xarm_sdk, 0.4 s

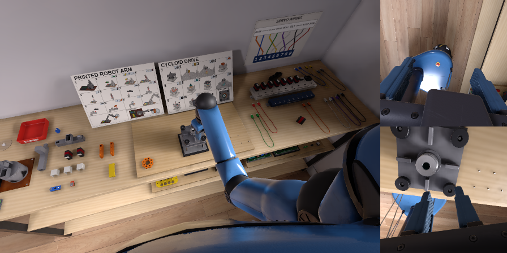R 511 -185 1015, 0 0 -100, 32 -95 0, 36. L 102 547 1012, 0 1 -100, 100 -7 0, 94. Base. Head -15 57. Camera 98 -18 1758, 53 -14 -84, -26 -97 0
right.set_servo_cartesian([510.7, -184.7, 1014.8, -179.9, -0.2, 18.8])
right.set_gripper_position(322)
left.set_servo_cartesian([102.0, 547.2, 1011.9, -180.0, -0.4, 85.7])
left.set_gripper_position(850)
base.move(0.0, 0.0, 0.0)
head.move(-14.8, 56.9)

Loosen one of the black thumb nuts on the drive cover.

right.set_servo_cartesian([510.4, -195.1, 990.6, -180.3, 0.1, 18.8])
left.set_servo_cartesian([102.4, 547.4, 1012.6, -180.0, -0.4, 85.7])
base.move(0.0, 0.1, 0.0)
